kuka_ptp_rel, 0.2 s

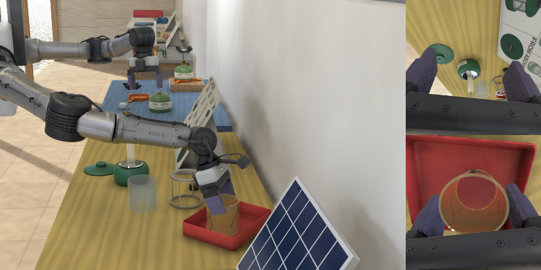R joints 71 61 -82 60 72 -60 -142, 611 -618 84, 31 -21 -93, -56 -83 0, 83. L joints 82 28 -72 100 87 -97 131, 525 70 258, 4 -15 -99, 86 -49 11, 94. Torso joints 371. Base. Camera 231 -1813 643, 25 92 -29, 97 -26 1

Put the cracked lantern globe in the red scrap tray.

R: PTP_REL {A1 -0.31, A2 -0.23, A3 0.02, A4 -0.43, A5 0.20, A6 0.21, A7 -0.20}
R: GRIP(94.0)
L: PTP_REL {A1 -0.01, A2 0.06, A3 0.00, A4 0.08, A5 0.02, A6 -0.02, A7 0.03}
